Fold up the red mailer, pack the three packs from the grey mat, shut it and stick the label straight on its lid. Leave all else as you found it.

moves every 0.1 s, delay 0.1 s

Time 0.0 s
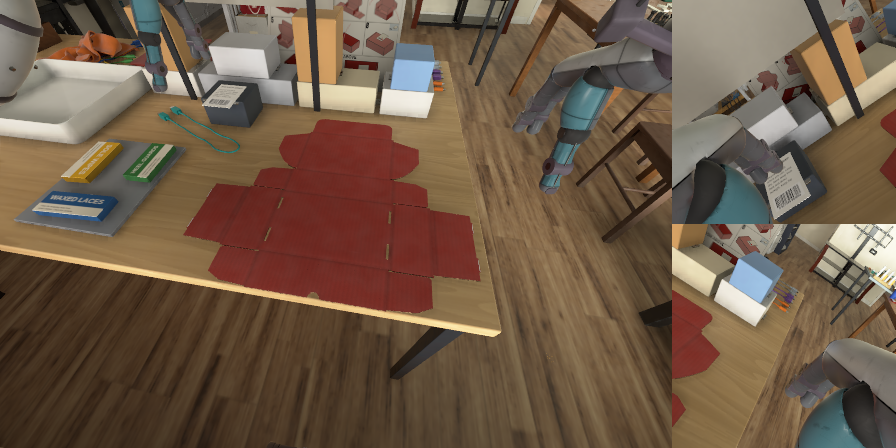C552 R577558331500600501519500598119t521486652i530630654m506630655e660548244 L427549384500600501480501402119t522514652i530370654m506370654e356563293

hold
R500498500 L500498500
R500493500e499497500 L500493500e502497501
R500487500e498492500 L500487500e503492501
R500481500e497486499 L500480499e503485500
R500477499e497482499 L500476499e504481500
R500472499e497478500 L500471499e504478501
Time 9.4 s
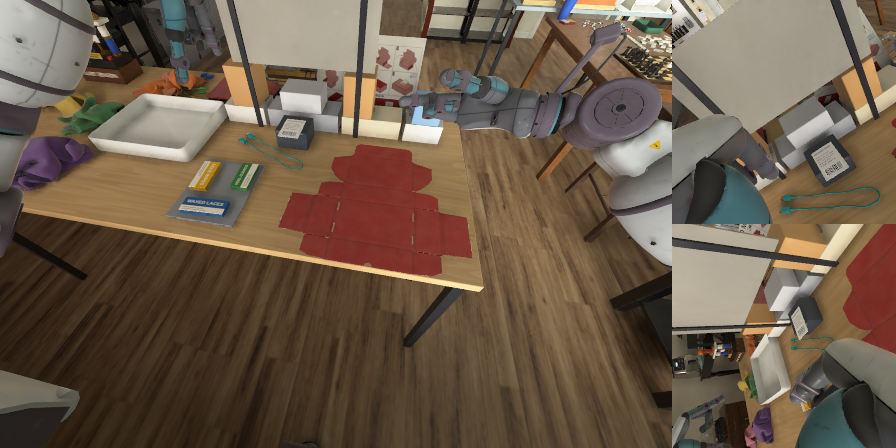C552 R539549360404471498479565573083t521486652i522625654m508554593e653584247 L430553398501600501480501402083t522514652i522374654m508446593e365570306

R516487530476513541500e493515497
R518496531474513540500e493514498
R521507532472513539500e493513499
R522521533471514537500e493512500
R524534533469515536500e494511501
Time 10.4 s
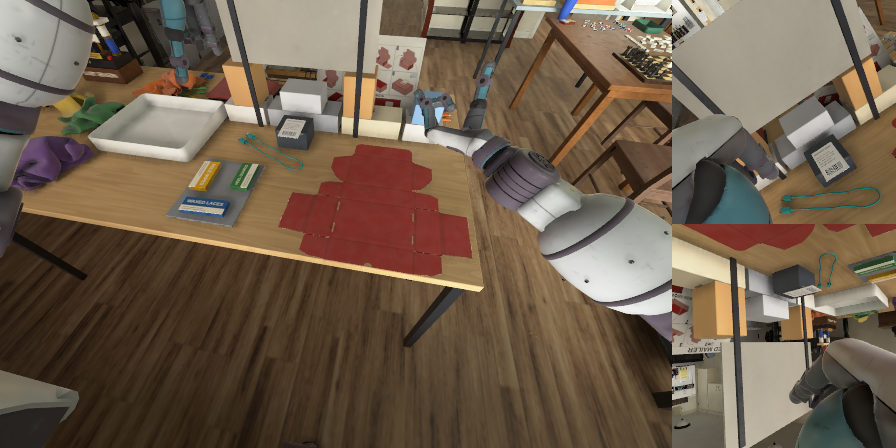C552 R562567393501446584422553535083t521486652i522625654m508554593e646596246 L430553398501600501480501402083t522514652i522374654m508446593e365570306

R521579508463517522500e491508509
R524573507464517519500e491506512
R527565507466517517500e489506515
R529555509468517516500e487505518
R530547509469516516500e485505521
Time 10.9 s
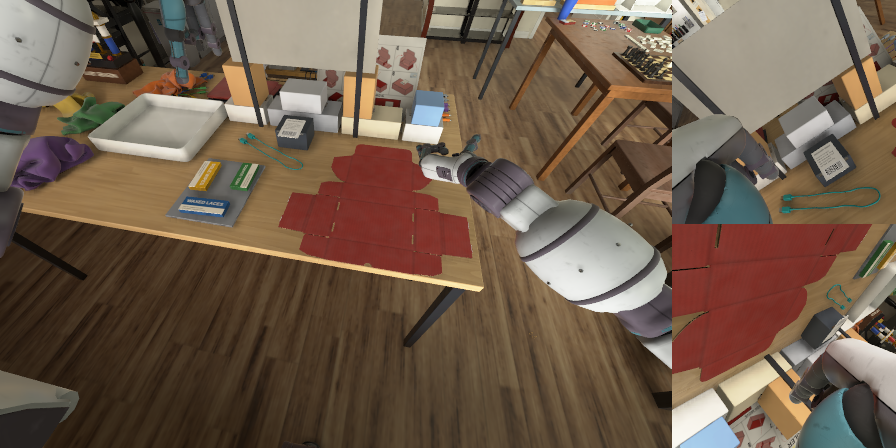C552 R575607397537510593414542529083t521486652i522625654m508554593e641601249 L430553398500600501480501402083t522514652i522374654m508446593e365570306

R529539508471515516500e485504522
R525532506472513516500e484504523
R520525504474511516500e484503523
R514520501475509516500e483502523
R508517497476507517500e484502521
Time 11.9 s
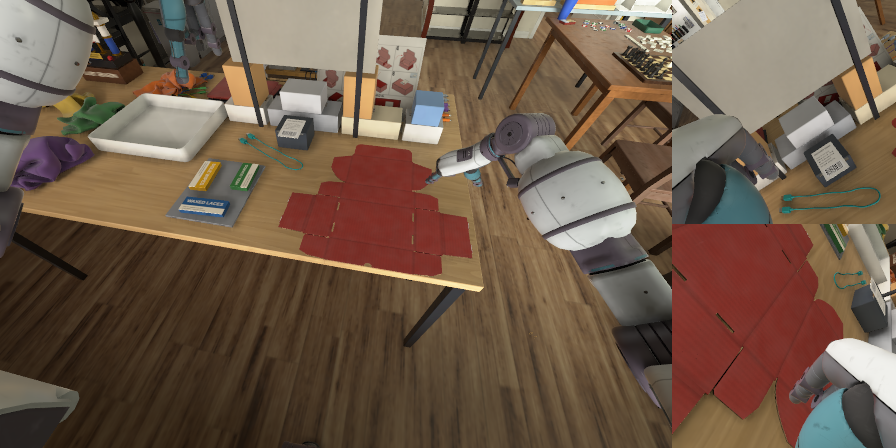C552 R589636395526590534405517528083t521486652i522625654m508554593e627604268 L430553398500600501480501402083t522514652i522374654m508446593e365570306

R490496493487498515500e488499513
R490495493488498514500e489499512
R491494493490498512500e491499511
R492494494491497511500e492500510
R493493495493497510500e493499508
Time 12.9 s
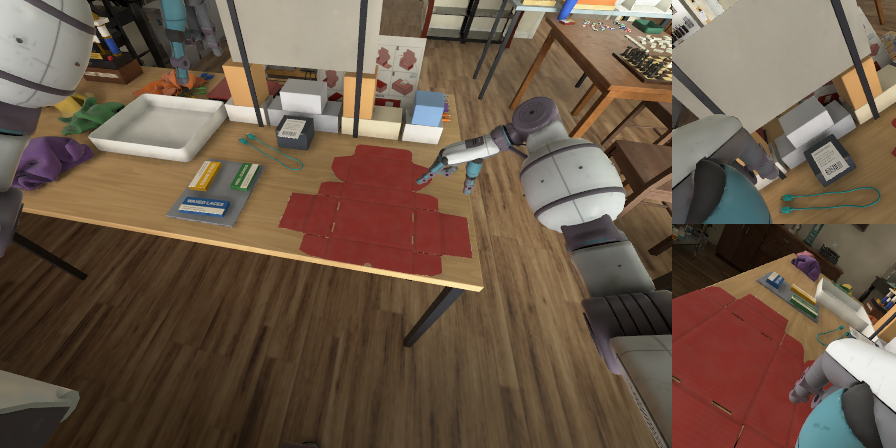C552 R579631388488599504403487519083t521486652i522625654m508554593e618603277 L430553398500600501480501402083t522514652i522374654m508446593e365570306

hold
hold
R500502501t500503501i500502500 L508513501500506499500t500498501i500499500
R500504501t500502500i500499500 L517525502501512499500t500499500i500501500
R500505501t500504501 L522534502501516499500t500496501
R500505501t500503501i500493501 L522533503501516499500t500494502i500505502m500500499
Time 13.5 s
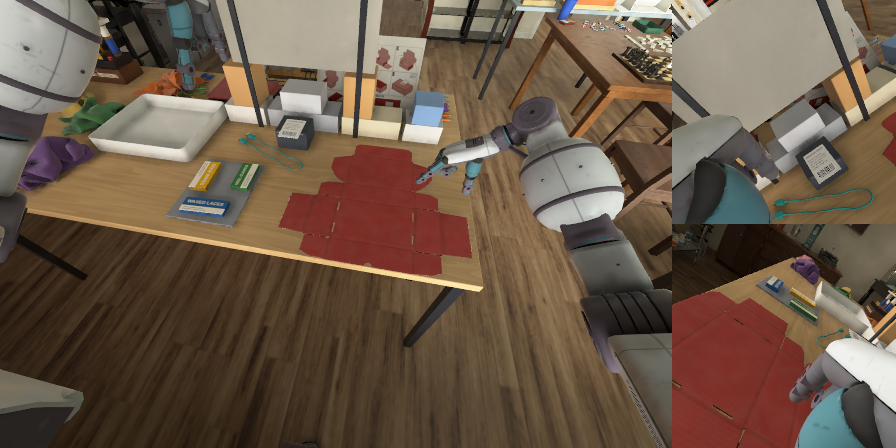C552 R579632388487599503403486519081t522488652i522626654m508554593e618603278 L433557399501600501473501404083t522513652i522375654m508446593e366573306

R500504500t500507502i500490502m500500498 L522533502500516498500t500487504i500512503m500500496
R500505500t500505500i500497500m500501500 L522533502500516498500t500497500i500504500m501500500
R500504500i500500499m500500501 L522532502501516498500t500499499i500501499m500500501
R500504501t500502499i500500499m500500501 L522532502501516498500i499498498
R500504501t500504500i500498500 L522533502501516498500t499498499i499502499
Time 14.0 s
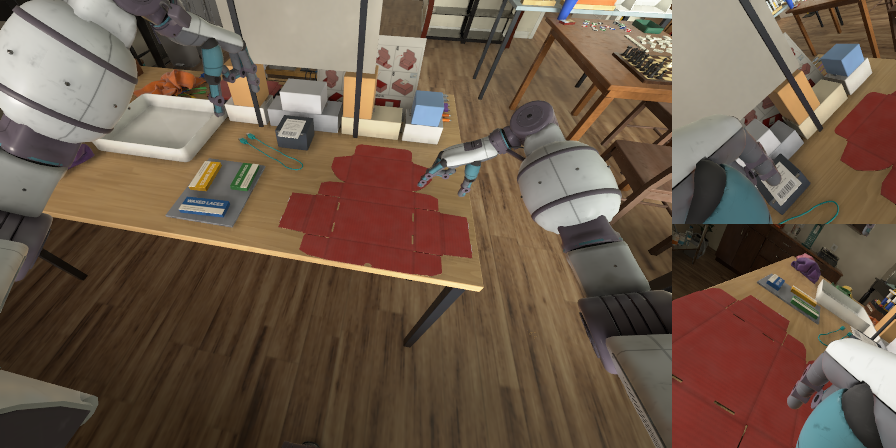C552 R579634388487599503403487519070t522496654i522618655m508555593e618604278 L445574400503600502447503415070t522504654i522383655m509446592e369582304

R500504501t500505501i500495501m500500499 L522533502501516498500t500495500i500504500
R499505500t500513501i500486501m500500497 L522533503501516498500t500495500i500504500
R499505500t499502500i499497500m500499500 L521532503501516499500t500495500i500504500
R500504501t499501499i499499499m500500501 L522532502501516499500t500495500i500504500
R500504501500500501500t500500499i500501499 L522532502501516498500t500495500i500504500
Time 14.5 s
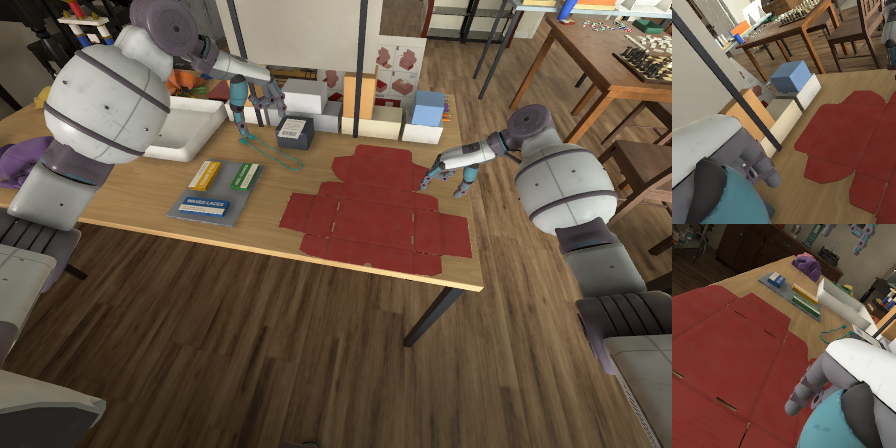C552 R579636388487599503403487519055t522505654i522608655m509554591e617605278 L456590401506600502426506433062t522499653i521387654m508445593e374590304

R500504501i500497500 L522532503500516498500t500495500i500504500
R500505500t500505500i500496500 L522533503500516498500t500495500i500505500
R500504501t500505500i500496500 L522532502501516499500t500495500i500505500
R500505500t500505500i500495498 L521532502501516499500t500495500i500505498
R500504501t500504499i500496496 L522531502501516498500t500496498i500504496
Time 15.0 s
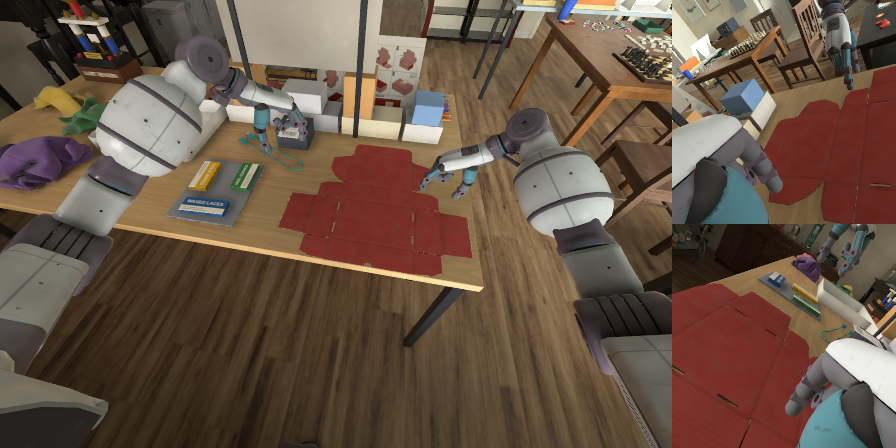C552 R579638389486599503403486519052t522508653i521606655m508554593e616605278 L467606403509600501410509456051t522491653i521394654m508445593e382597306

R500505500t500505496i500496493 L522532503501515498500t500496496i500504494
R499505501t500505493i501497493 L522533503501515499500t500495492i500503493
R499505500t500504493i501496493 L522532503501516499500i501503493
R500504501i501497494 L522532502501516499500t500498495i501503493
R501504500t501504492i501496493 L522531502501516499500t501496492i501504493
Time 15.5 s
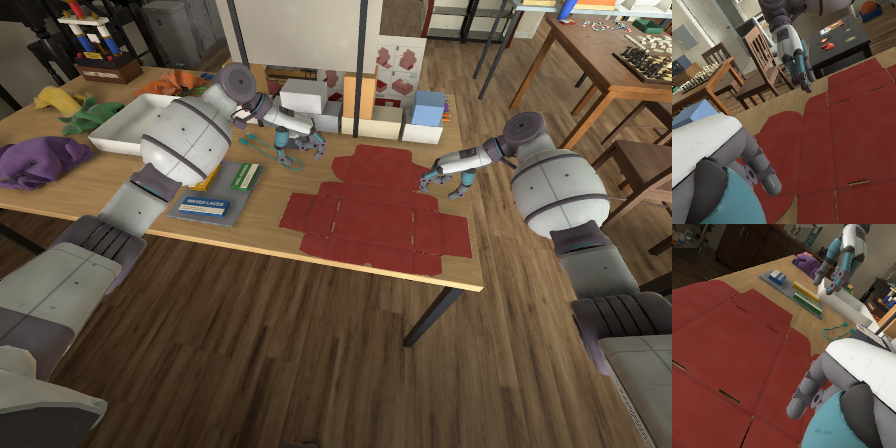C552 R578641389486599503403486519040t522516647i522598645m508554593e616606278 L478622404511599500402511483039t522483646i522402645m508445593e393602310

R500504500t502506490i501497493 L522532502501516499500t502495490i501503493
R500505500t502505491i501496494 L522532503501516499500t502495491i501504494
R500505501t501504494i501497497 L521533503501516499500t501496495i501503497
R500505501t500502501i500498500 L520529503501515499500t500498501i500503500m500500499
Rt500506500i501494498m500500497 L513518502500509500500t500495500i501506498m500500496
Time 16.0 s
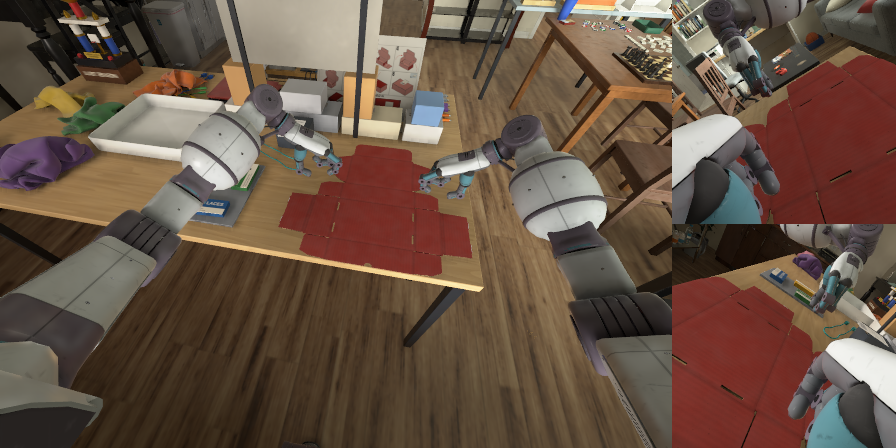C552 R579643389486599503403486519029t524523635i524592635m508554593e615606278 L489638405514599498402514511029t524476634i525408635m508445593e408605315

Rt500501499i500499500m500500501 L506508500t500499499i500501500m500500501
Rt500500499i500499499m500500501 Lt500500499i500501499m500500501
Rt500499499i499503501 Lt500501499i499497501m500500502
Rt500500499i500502500
hold
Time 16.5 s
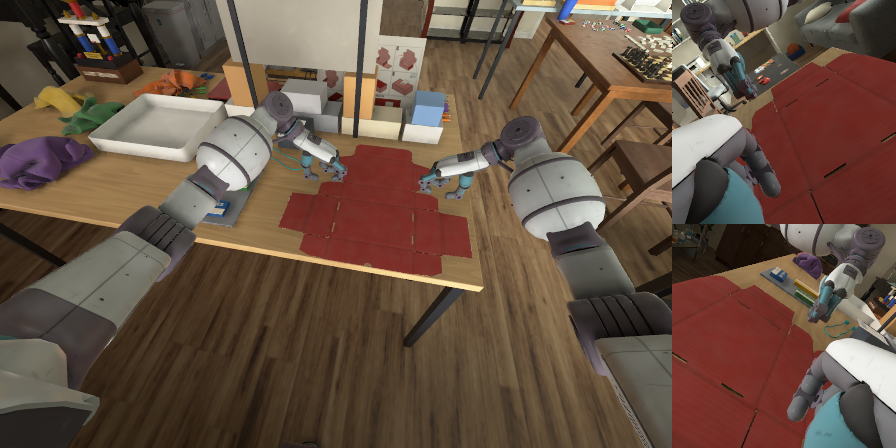C552 R578643389486599503403486519026t524526634i525589635m508554593e615606278 L492643406513599497403514519026t524474634i525411635m508446592e413605318

hold
hold
R500500500
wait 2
R501508500 L499507501
R501515500 L498515502
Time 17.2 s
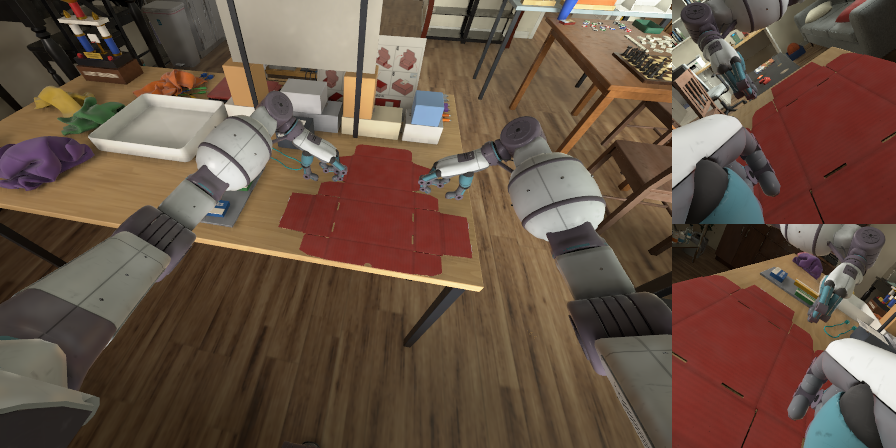C552 R579644389486599503403486519026t524526633i525591635m508554593e615606278 L492643406513599497403514519026t524474633i525409635m508446593e412605317

R500520499 L497520502
R500519500 L498519502
R501519500 L498519501
R501518500 L498519501
R500512500 L498512501
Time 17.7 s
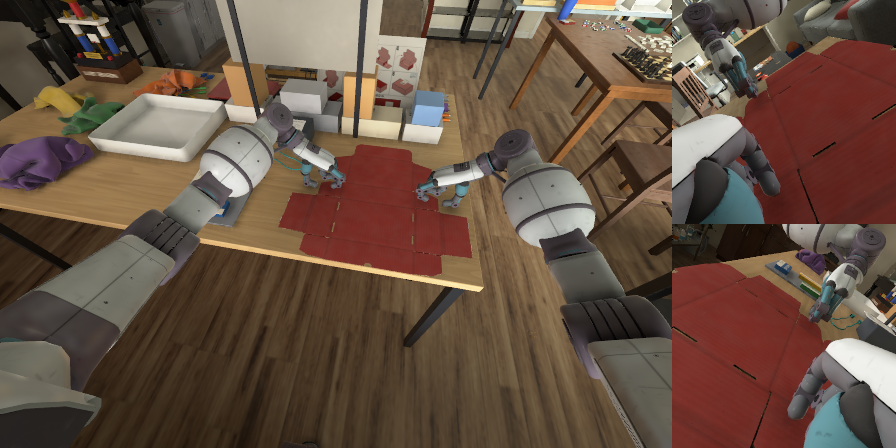C552 R579653389486599503403486519026t524526633i525591635m508554593e613609277 L491653407513599497403514519026t524474633i525409635m508446593e414606317

hold
R499504500 L500504500
Rt501499501 Lt500502501
hold
R498504501t501498501 L501503500500501499500
R496504502 L503503500
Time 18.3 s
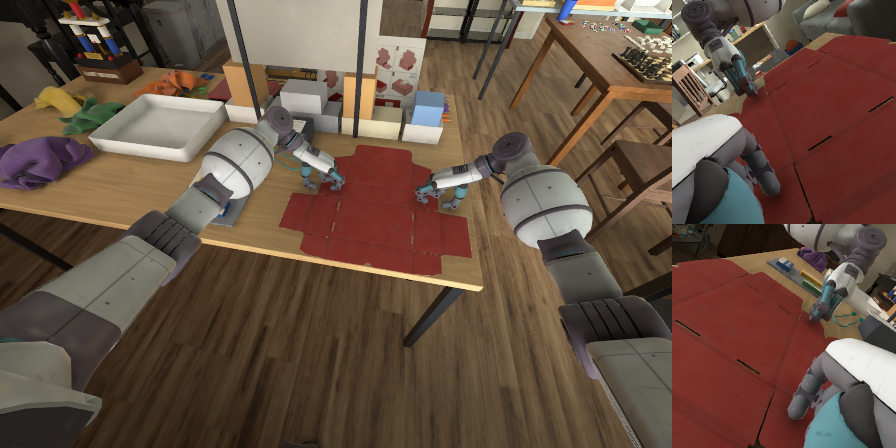C552 R579654390487599503403486519026t523527632i525591635m508555593e613609278 L491654407513599498403513519026t524473632i525409635m508446593e415607317

R493504502t501498502 L505503500
R491504503t501499502 L508504499t500502502
R490505503 L509504499
R490505503 L510504498
R491502502 L509502499t501500501
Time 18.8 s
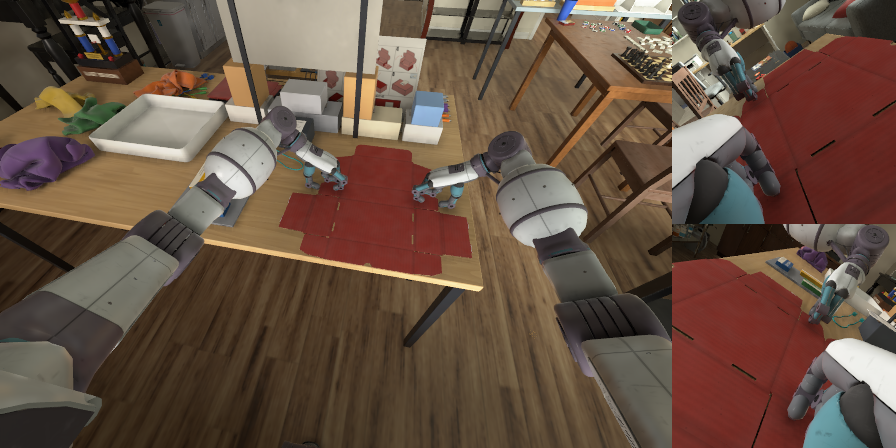C552 R576654391487599503403487519027t525525633i525591635m508555593e612609279 L493654407513599498403513519028t524476634i525409635m508446593e416607317

R492497502 L507497499
R492490502t500502500 L508490499t500497500
R489482502 L511481498t500496498
R486474502t499506497 L515474496t499494497
R481473503t499508496 L519473495t498492496
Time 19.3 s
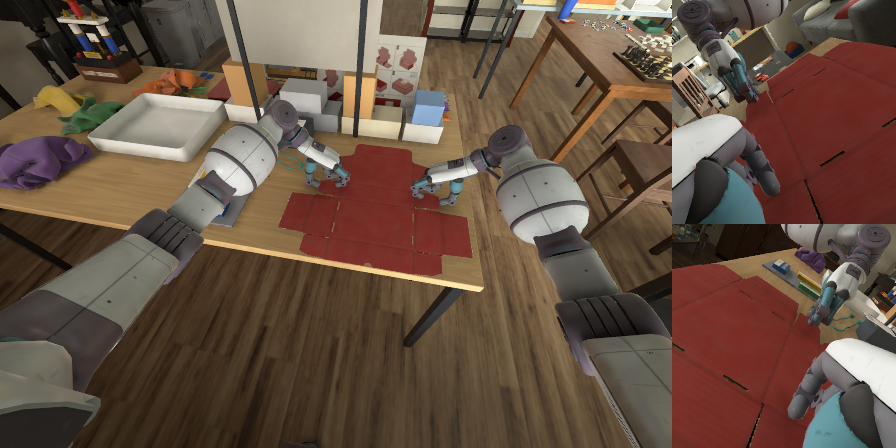C552 R574649390487599503403487520033t526519637i525591635m508555593e612609278 L495648406513599498403513519033t526480637i525409635m508446593e416606317

R476478504t499510495 L523478494t498490495e505495506
R472485505t499510495 L527484494t499490495
R470492506t500509496 L529492495t500491496
R470496507499500503500 L530497495498500498500
R472499507500500506500t501503500 L528499496498500495500t502498500
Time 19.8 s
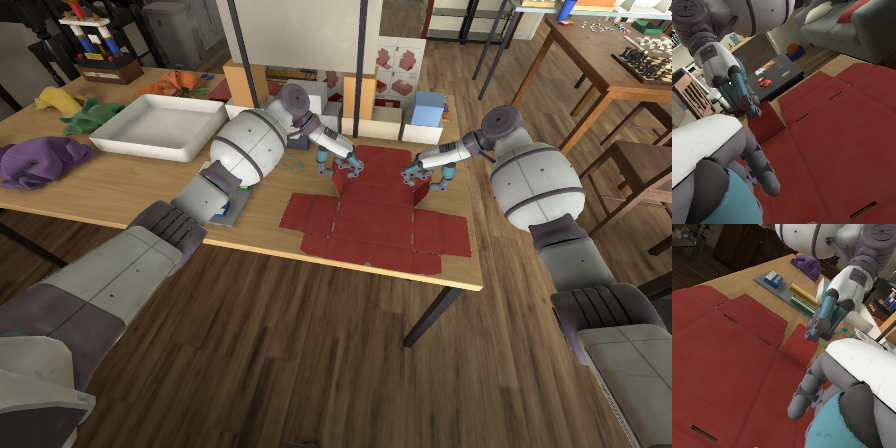C552 R564637393487599503403487519023t523530629i525591635m508555593e610607282 L505637405513599498403513519022t523470629i525409635m508446593e418604321

R474502506502500509500t501500502 L526501496498500490500t502501502
R478504505503500513500t500497503 L522503496497500486500t502503503
R482506504503500517500t500495504 L518506496496500483500t501504504
R487509503503500519500t500494505 L513509497496500482500t500505505
R489510503504500519500t500495503 L511509498496499481500t500504504
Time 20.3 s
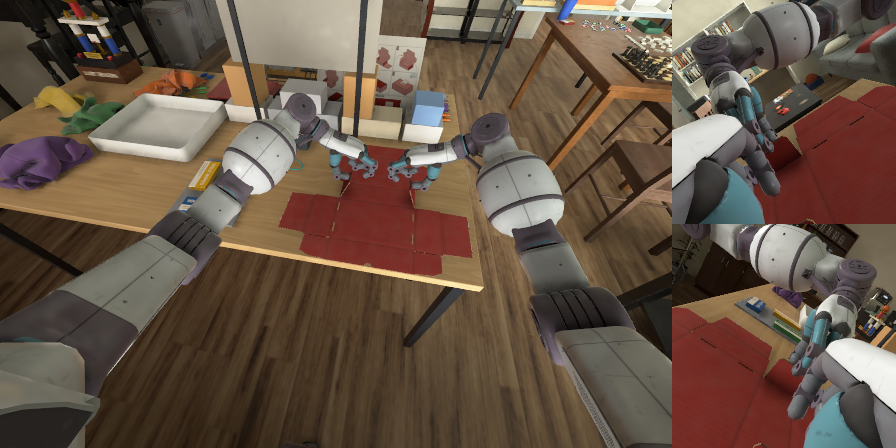C552 R552638395468594506407467519023t524529632i525591635m508555593e603611282 L517637402532594493407533518023t525471632i525409635m508446593e424609318

R491510502504500519500t500496502 L509510498496500481500t499504502
R493512501504500519500 L507512498496500481500
R494517501503500516500 L507516498497500483500
R495524501502500512500 L505523499498500488500
R495521501 L504521499499500494500
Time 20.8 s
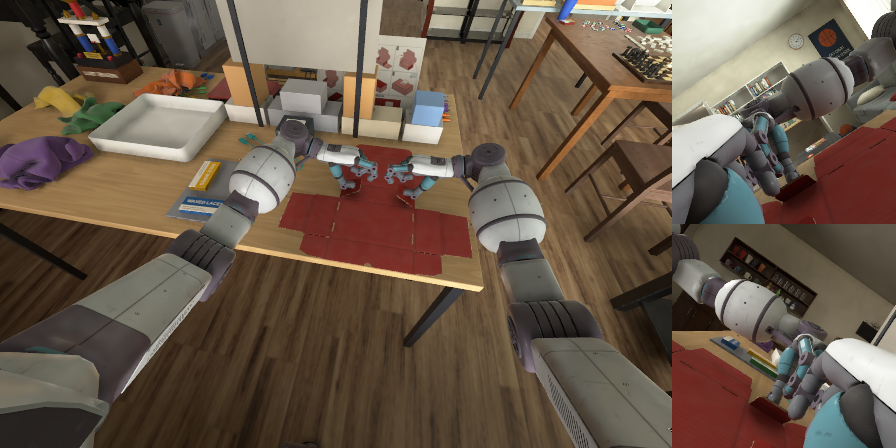C552 R547643396441580511421440515028t524525634i525591635m508555593e595618280 L522643401559580488422560515028t524475634i525409635m508446593e431617313

R498513500501500502500 L502512500
R500503499500500497500e505499498 L499502500500500503500t500501499
R504490499498500492500t500499500e515495498 L496489502501500509500
R511479499497500487500 L489479504502500514500
R519474497497500484500 L482474504504500517500
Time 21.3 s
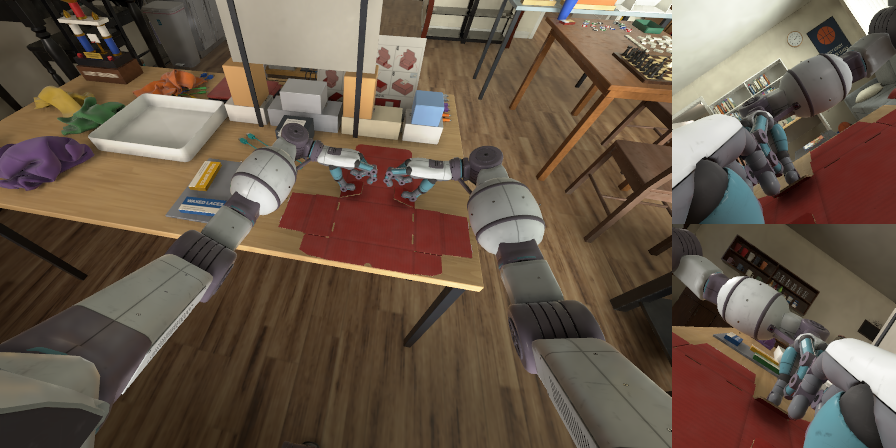C552 R548644395446583511418445516027t524525634i525591635m508555593e595618279 L521643401554583489418555516027t524475633i525409635m508446593e431617312

R524480494496500483500t500500499 L475481503504500517500t500499500
R529490493496500483500t500501499 L471489505503500516500t500499500e476481510
R528491487497500486500 L468491499502500514500
R523487474498500490500 L469486485502500511500
R515485460498500493500 L471486469502500507500
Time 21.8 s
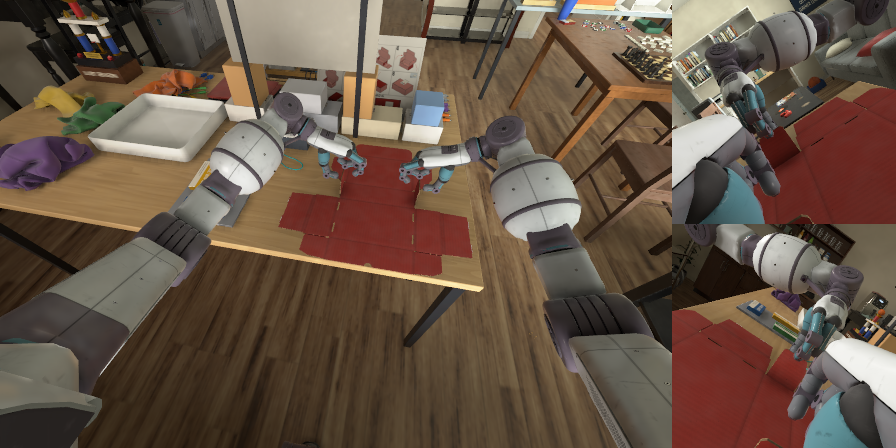C552 R562636391470595506406470518027t524526633i525591635m508555593e608611279 L507636402529595494406530518026t524474633i525409635m508446593e419608316

R509492450498500494500 L473492458501500505500
R505501447498500495500 L474502453500500505500
R504507449499499496500 L475506454500501505500
R505507450498499496500 L476508455500501505500
R505508449498499496500 L476508455499501505500
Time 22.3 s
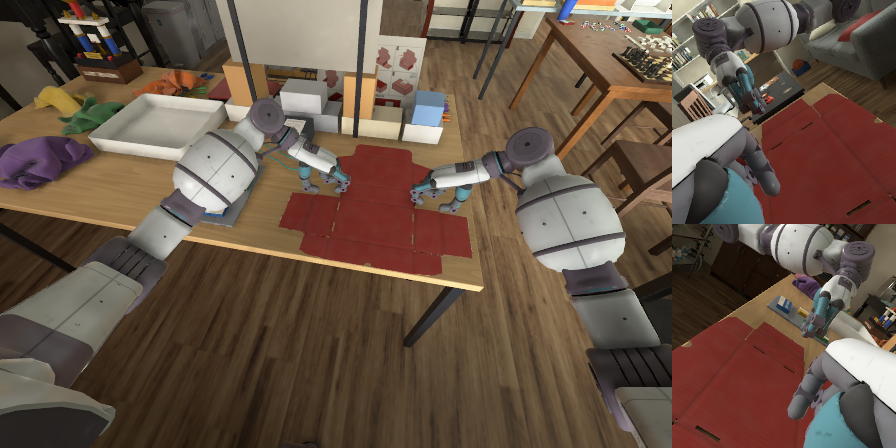C552 R566634367481598505404480519027t524526633i525591635m508555593e621616261 L493634381520598498404520519026t524474633i525409635m508446593e399612305

R504510449498500496500 L477510454499500504500
R502515449498500497500 L478514455500500503500
R500520452 L481521456
R499526455 L483526458499501501500
R499524466 L488523468
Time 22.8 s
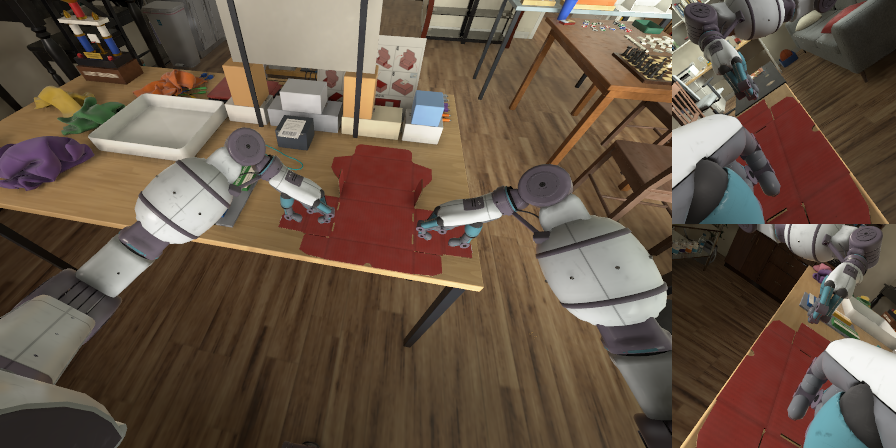C552 R568641342487599503403486520027t524526633i525591635m508555593e630619239 L483641359514599499403514519026t524474633i525409635m508446593e382614288

R500514482 L494513483
R500503496
hold
hold
R500509500 L500509500
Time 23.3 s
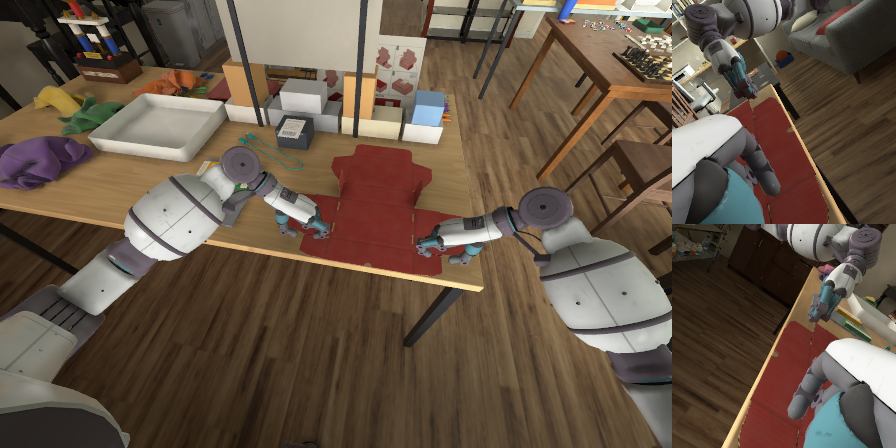C552 R568646335486599503403486519027t524526633i525591635m508555593e632621229 L480646352514599498403514519026t524474633i525409635m508446593e377615280

R499517500 L501517499
R499524500 L503523499
R498521501 L504521500
R496515501 L505514499
R492506501 L507506498
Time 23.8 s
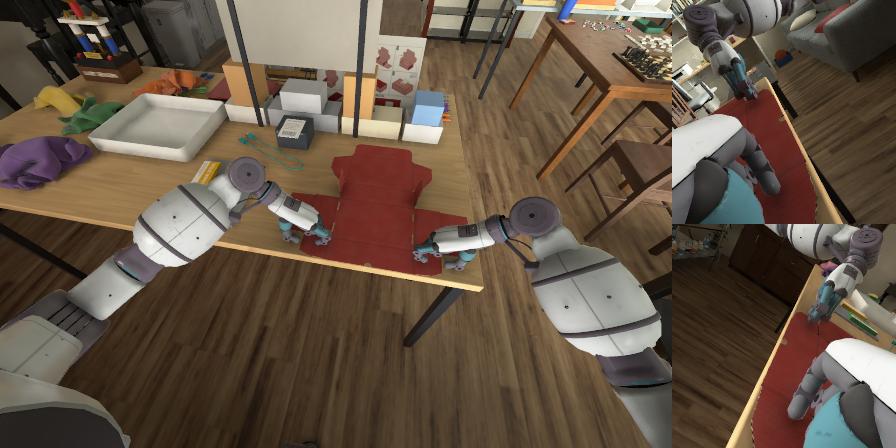C552 R567654336486599502403486519026t524526632i525591635m508555593e630622228 L481654353514599497403514519026t524474633i525409635m508446593e378618279

R489504501 L510503498
R489503502 L510502499
R490499502t501501501 L509498498
R491494501500499501500 L508493498
R490486502t500504499 L510484498t499496499
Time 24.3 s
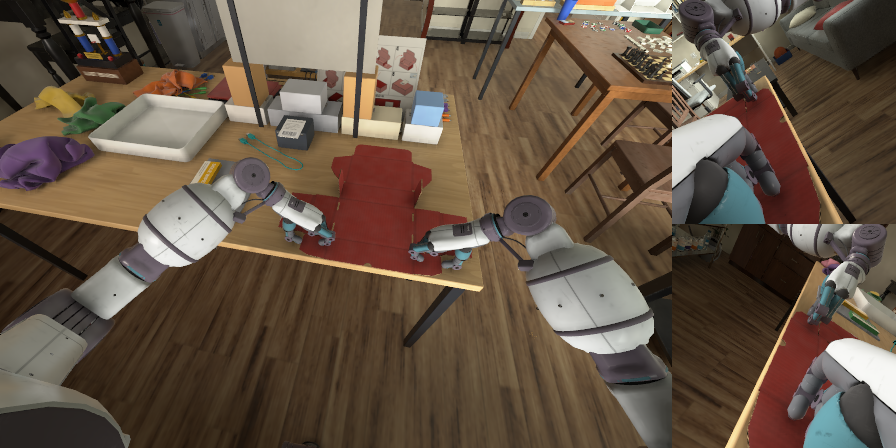C552 R565653336487599502403487520031t524522635i525591635m508555593e629623229 L484653352512599498403513519031t525478635i525409635m508446593e380618280

R487477502t500506497 L513476498t498494497
R483473503t499508496 L517473496t498492496
R478476503t498510494 L521476494t497490495
R474482504t498512494 L526482494t497489494
R470487505 L529488494499500498500t499489495
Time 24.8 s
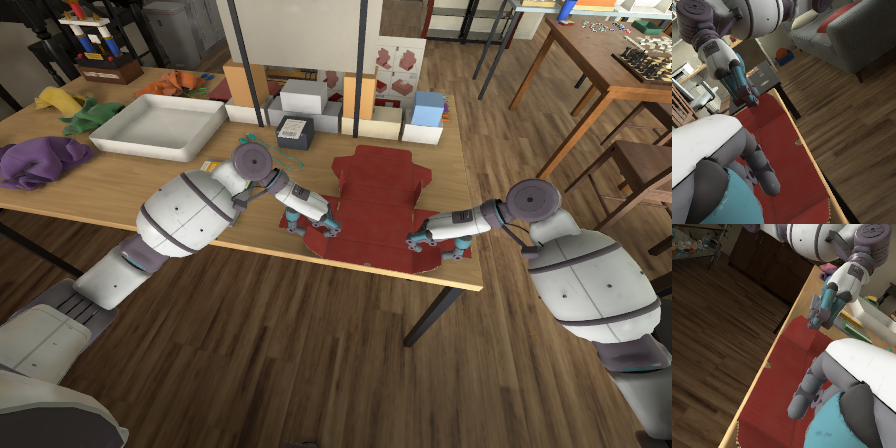C552 R561641338488599503403488519030t525522634i525591635m508555593e630621235 L489641352512599498403512519030t524478634i525409635m508446593e381617285

R470494507500500503500t500508497 L530494495t500492497
R471497508500500504500t501504501 L528497496499500496500
R474500507501500508500t501501503 L527499496498500492500t500500502
R476501505502500512500t500497504 L524501496497500488500t500503503
R480505504503500516500t500495504 L520504496496500485500t500505504
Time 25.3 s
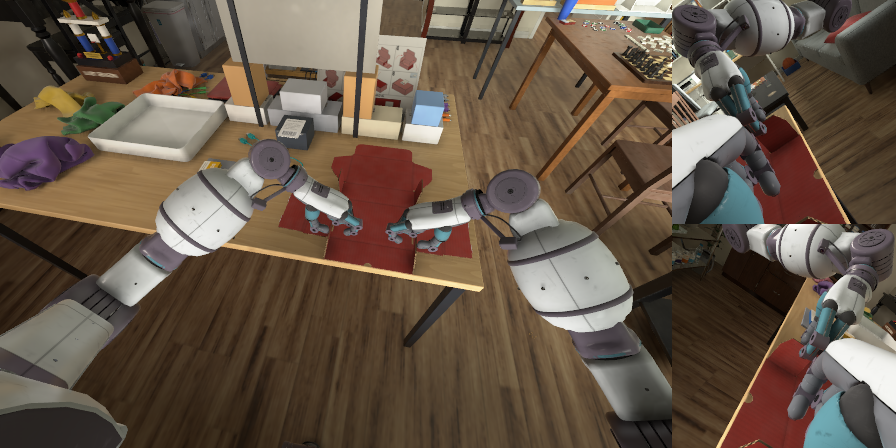C552 R547637340481598504404481519019t524534629i525591635m508555593e624624240 L502637349519598497404519518019t524467629i525409635m508446593e388619288

R484508503504500518500t500493504 L516506497496500482500t500506505
R488509502504500519500t500494503 L512508497496500481500t500505504
R491509502504500519500 L510509498497500480500
R493511501504500519500t500497501 L507511498497500481500t500502501
R494514501504501518500 L506514498496500482500
